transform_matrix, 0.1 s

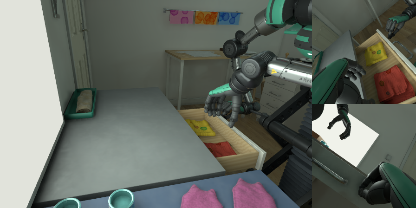R 218 -283 669, 83 16 -53, 52 11 85, 0, tips 15 42 124, 16 54 126, 6 44 68, -10 41 60, -21 40 55. L 382 -39 812, 0 0 -100, -7 100 0, 60, tips 15 -10 124, 21 -84 125, 4 -84 125, -12 -85 122, -28 -87 109. Base. Camera 731 447 1089, -22 -89 -39, -97 23 2
right matrix: -0.195 0.523 0.830 0.218 0.981 0.109 0.161 -0.283 -0.006 0.845 -0.535 0.669; gripper: 0.000; thumb: 0.015 0.042 0.124; index: 0.016 0.054 0.126; middle: 0.006 0.044 0.068; ring: -0.010 0.041 0.060; little: -0.021 0.040 0.055
left matrix: -0.998 -0.068 -0.004 0.382 -0.068 0.998 -0.005 -0.039 0.005 -0.004 -1.000 0.812; gripper: 0.060; thumb: 0.015 -0.010 0.124; index: 0.021 -0.084 0.125; middle: 0.004 -0.084 0.125; ring: -0.012 -0.085 0.122; little: -0.028 -0.087 0.109
base: 0.000 0.000 0.000

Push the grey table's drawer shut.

right matrix: -0.195 0.523 0.830 0.222 0.981 0.109 0.161 -0.283 -0.006 0.845 -0.535 0.669; gripper: 0.001; thumb: 0.016 0.046 0.123; index: 0.017 0.049 0.125; ring: -0.010 0.041 0.061
left matrix: -0.998 -0.068 -0.005 0.382 -0.068 0.998 -0.005 -0.039 0.005 -0.004 -1.000 0.811; thumb: 0.015 -0.009 0.124
